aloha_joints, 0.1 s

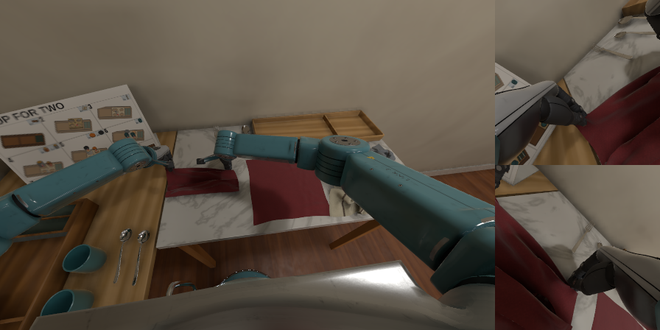R joints 70 5 -89 71 37 -71 74, 536 20 863, -12 0 -99, 99 0 -12, 0, tips 13 46 123, 21 49 125, 4 46 125. L joints 57 47 -70 99 33 -62 58, 544 239 887, 0 0 -100, -100 0 0, 0, tips 14 -42 126, 22 -51 126, 9 -53 126. Torso joints 352. Base. Camera 127 -9 1401, 60 -8 -79, -13 -99 0
[0.997, 0.822, -1.224, 1.722, 0.573, -1.076, 1.007, 0.00, 0.014, -0.042, 0.126, 0.022, -0.051, 0.126, 0.009, -0.053, 0.126, 1.223, 0.084, -1.545, 1.237, 0.647, -1.248, 1.299, 0.00, 0.013, 0.046, 0.123, 0.021, 0.049, 0.125, 0.004, 0.046, 0.125, 0.352, 0.000, 0.000, 0.000]

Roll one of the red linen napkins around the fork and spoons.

[0.997, 0.822, -1.224, 1.722, 0.573, -1.076, 1.008, 0.00, 0.020, -0.083, 0.105, 0.019, -0.026, 0.113, 0.005, -0.039, 0.118, 1.224, 0.096, -1.548, 1.271, 0.621, -1.253, 1.324, 0.00, 0.020, 0.077, 0.106, 0.018, 0.026, 0.113, 0.005, 0.035, 0.118, 0.352, 0.000, 0.000, 0.000]
